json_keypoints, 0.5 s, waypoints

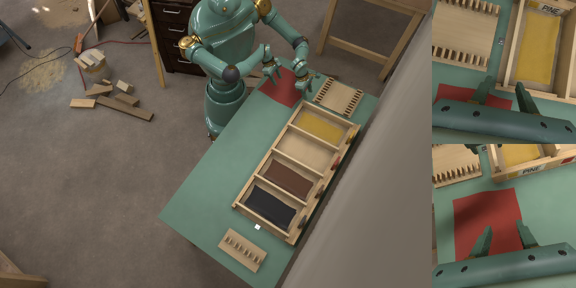R 401 130 925, 45 18 -87, 37 -93 0, 49. L 584 204 924, 39 15 -91, 37 -93 0, 49. Base. Camera 1249 -694 2396, -43 18 -89, 55 83 -9
{"right": {"points": [346.8, 109.2, 1029.7, 388.5, 162.5, 924.7, 413.8, 98.3, 924.8]}, "left": {"points": [538.0, 186.5, 1033.6, 597.1, 172.4, 924.6, 571.7, 236.5, 924.3]}, "base": [0.0, 0.0, 0.000]}

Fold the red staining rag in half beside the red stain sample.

{"right": {"points": [348.0, 108.6, 1029.3, 389.6, 162.0, 924.3, 414.8, 97.7, 924.3]}, "left": {"points": [539.1, 186.0, 1033.0, 598.1, 172.0, 923.8, 572.6, 236.0, 923.6]}, "base": [-68.2, 21.0, -0.002]}
